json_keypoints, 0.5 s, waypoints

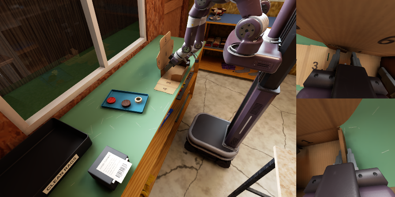R 460 -35 26, 60 5 -80, 8 -100 0, 14. L 482 128 56, 57 5 -82, 8 -100 0, 36. Base. Camera 87 1014 648, 40 -61 -68, -86 -52 -4
{"right": {"points": [388.2, -40.8, 122.1, 458.3, -18.0, 25.9, 461.0, -51.9, 25.9]}, "left": {"points": [413.9, 121.9, 155.0, 484.2, 100.2, 56.2, 479.5, 155.8, 56.4]}, "base": [0.0, 0.0, 0.000]}

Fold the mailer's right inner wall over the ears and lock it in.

{"right": {"points": [387.3, -40.7, 118.8, 459.3, -17.9, 24.1, 462.2, -50.1, 24.1]}, "left": {"points": [384.9, 146.4, 160.3, 455.4, 124.5, 61.6, 450.8, 180.1, 61.8]}}
